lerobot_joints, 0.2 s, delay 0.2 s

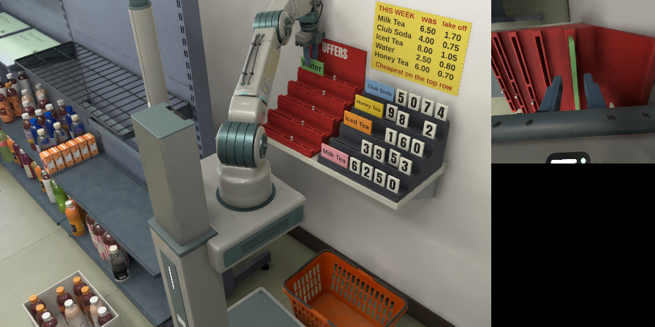R joints -36 57 -11 45 7 75 -66, 658 366 227, 7 0 -100, 99 8 7, 30. Torso joints 577. Base. Camera -551 -884 1016, 46 67 -58, 79 -61 -7
{"j1.pos": -36.2, "j2.pos": 56.9, "j3.pos": -11.0, "j4.pos": 45.3, "j5.pos": 7.3, "j6.pos": 74.8, "j7.pos": -65.7, "grip.pos": 27, "t1.pos": 576.7, "forward.pos": 0.0, "left.pos": 0.0, "turn_left.pos": 0.0}

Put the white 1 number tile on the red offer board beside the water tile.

{"j1.pos": -35.6, "j2.pos": 54.8, "j3.pos": -10.7, "j4.pos": 45.5, "j5.pos": 7.3, "j6.pos": 76.9, "j7.pos": -66.2, "grip.pos": 23, "t1.pos": 576.8, "forward.pos": 0.1, "left.pos": 0.0, "turn_left.pos": 0.0}
